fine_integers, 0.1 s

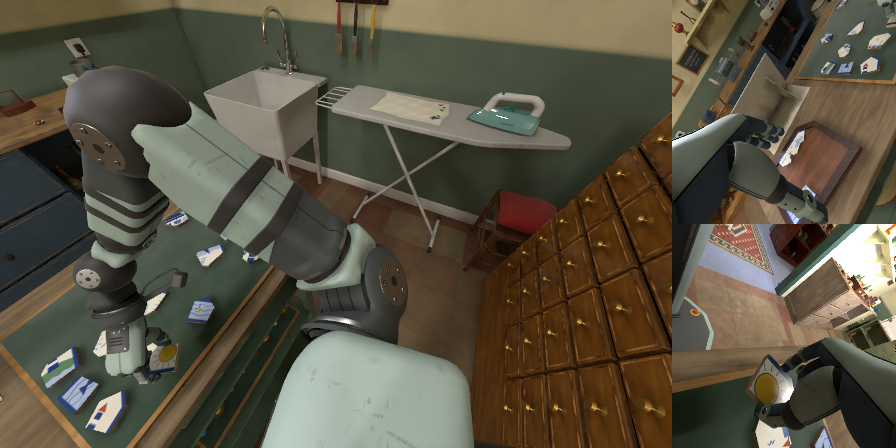R 411 -57 76, 0 0 -100, -39 92 0, 28, tips 13 12 104, 13 67 105, 5 38 52, -8 36 47. L 423 377 275, 1 0 -100, -87 50 -1, 81, tips 13 10 103, 18 -89 104, 3 -90 105, -11 -90 102. Base. Head -75 50. Camera 71 -73 568, 17 -62 -77, -96 -26 0
41092,-5726,7631,6300,-30738,27,2792,1270,1201,10446,1258,6713,10511,522,3793,5237,-844,3573,4670,42273,37736,27474,-15695,27130,-95,8060,1261,1032,10331,1774,-8902,10426,337,-8950,10526,-1055,-9013,10209,0,0,0,-13031,8787

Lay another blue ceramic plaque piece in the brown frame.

41197,-5725,7586,6299,-30731,15,1260,1358,2462,10262,1356,5535,10386,524,3745,5269,-841,3530,4703,42404,37741,27409,-15698,27137,-82,8060,1261,1029,10332,1774,-8900,10427,337,-8949,10526,-1055,-9013,10209,1063,5550,-263,-13023,8786
